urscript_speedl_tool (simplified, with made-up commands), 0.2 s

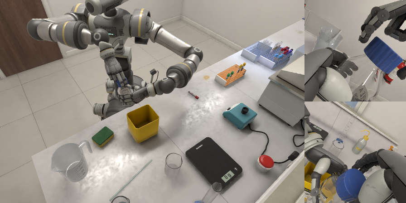R -127 574 652, 19 98 -7, 39 -14 -91, 60, tips 12 4 104, 20 76 105, 6 76 105, -8 33 52, -18 33 46. L -121 639 651, -83 28 47, 49 -4 87, 57, tips 13 -5 104, 18 -75 105, 3 -75 105, -10 -77 102, -24 -81 90. Camera 857, 1 74 68, 100 -2 0

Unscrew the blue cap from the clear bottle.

right: speedl(in_tool([-0.002, 0.000, 0.002, 0.01, 0.01, 2.00]), a=5)
right: rq_move(44)
right: set_thumb([0.000, -0.005, 0.000])
right: set_index([-0.001, -0.009, -0.002])
right: set_middle([0.001, -0.019, 0.002])
right: set_ring([0.000, 0.000, 0.000])
right: set_little([0.000, 0.000, 0.000])
left: speedl(in_tool([-0.001, -0.005, -0.001, 0.70, 0.00, -0.08]), a=5)
left: rq_move(123)
left: set_thumb([0.007, 0.003, 0.000])
left: set_index([0.000, 0.000, 0.000])
left: set_middle([0.000, 0.000, 0.000])
left: set_ring([0.000, 0.000, 0.000])
left: set_little([0.000, 0.000, 0.000])
